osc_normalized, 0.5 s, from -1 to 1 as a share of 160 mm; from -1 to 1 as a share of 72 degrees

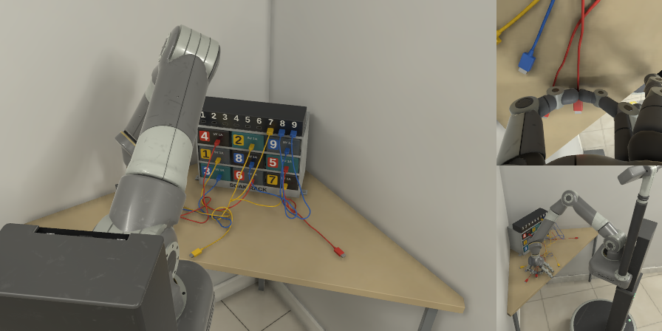R 549 186 17, -3 4 -100, -88 -47 1, 0, tips 0 -13 157, 30 114 166, 0 7 160, -30 113 166. Base. Camera -419 -239 955, 80 10 -59, 12 -99 -1

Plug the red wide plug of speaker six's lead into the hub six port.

[-0.001, -0.005, 0.103, 0.000, 0.000, 0.000, 0.99, 0.000, -0.007, 0.008, 0.000, -0.013, 0.006, 0.000, 0.000, 0.000, 0.000, -0.008, 0.004, 0.000, 0.000, 0.000]
